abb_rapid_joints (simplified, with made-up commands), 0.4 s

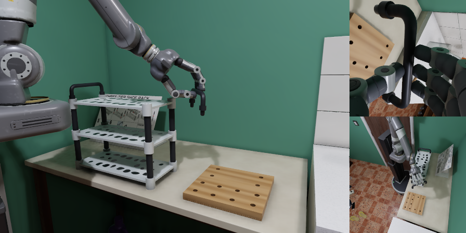R joints 18 2 -6 142 36 -19 -18, 522 -249 337, 63 -44 -64, 52 -37 77, 10, tips 0 -17 175, 30 17 178, 0 16 178, -30 16 178. Torso joints 880. Camera -94 -797 410, 67 71 -20, 72 -69 -2
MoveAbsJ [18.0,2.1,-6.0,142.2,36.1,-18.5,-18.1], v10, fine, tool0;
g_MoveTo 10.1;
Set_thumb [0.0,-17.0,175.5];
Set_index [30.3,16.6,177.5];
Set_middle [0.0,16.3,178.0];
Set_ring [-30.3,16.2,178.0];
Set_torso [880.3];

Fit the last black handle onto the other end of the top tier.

MoveAbsJ [13.9,-0.1,-5.2,142.1,65.6,-22.3,-37.9], v50, fine, tool0;
g_MoveTo 0.0;
Set_thumb [0.0,-5.8,170.6];
Set_index [30.3,11.2,175.9];
Set_middle [0.0,9.4,175.8];
Set_ring [-30.3,9.4,175.7];
